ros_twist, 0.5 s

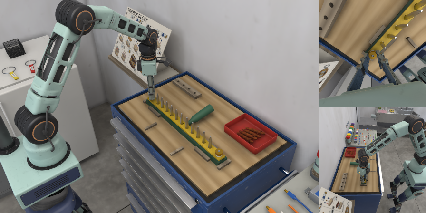R 538 102 75, 0 0 -100, -57 -82 0, 27. Base. Camera -55 -866 905, 43 65 -63, 81 -58 -6

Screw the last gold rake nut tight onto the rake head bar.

twist: {linear: {x: 0.001, y: 0.001, z: 0.000}, angular: {x: 0.00, y: -0.01, z: -2.25}}
gripper: {position: 0.000}
cmd_vel: {linear: {x: 0.000, y: 0.000}, angular: {z: 0.000}}
